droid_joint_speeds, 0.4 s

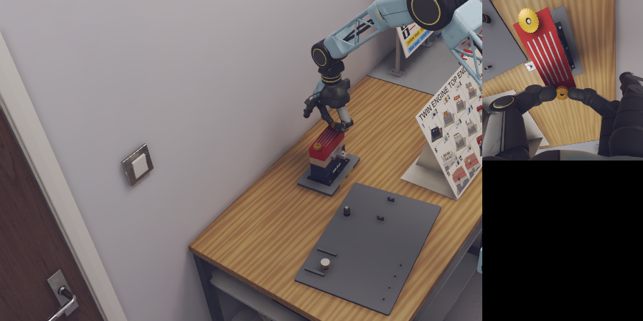R joints 5 46 -3 87 3 48 7, 810 -91 157, 0 0 -100, 96 -28 0, 18, tips 0 -22 157, 30 108 169, 0 19 159, -30 111 168. Torso joints 556. Camera -174 1180 1424, 58 -50 -65, -73 -66 -14

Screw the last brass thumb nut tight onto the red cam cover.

[-0.29, 0.03, -0.43, 0.01, 0.41, 0.03, 1.49, 0.98, 0.000, 0.000, 0.000, 0.000, -0.019, 0.011, 0.000, -0.003, -0.002, 0.000, -0.020, 0.011, 0.000]
